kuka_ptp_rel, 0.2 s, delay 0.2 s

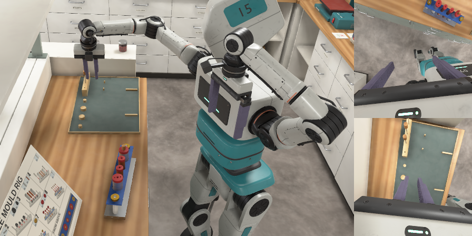R joints 129 77 -124 80 -92 101 -68, 402 -596 187, -8 -16 -98, -92 39 1, 30. L joints 161 47 -104 104 -32 114 -115, 252 215 455, 0 0 -100, 0 -100 0, 128. Torso joints 398. Base. Camera 870 970 1169, -41 -69 -60, -88 47 7

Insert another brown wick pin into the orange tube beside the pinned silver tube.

R: PTP_REL {A1 -2.84, A2 -1.17, A3 0.43, A4 -10.20, A5 -0.39, A6 -3.32, A7 -9.60}
